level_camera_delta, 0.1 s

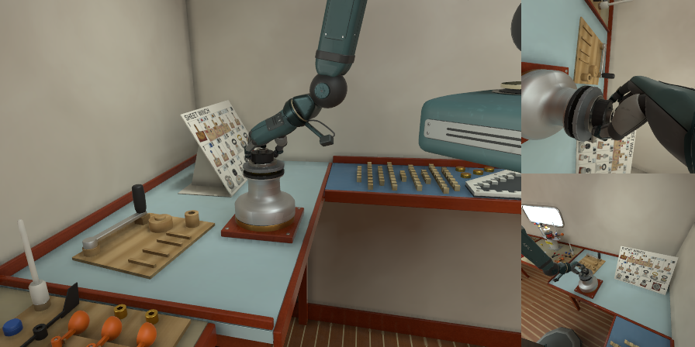R -4 217 846, -16 72 68, -97 0 -23, 32, tips 15 14 124, 15 78 125, 6 44 70. Base. Camera 408, -1 30 95, 100 4 0

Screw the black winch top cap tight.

R500500500500500500485t501523496i502476495m500500497 B500500500
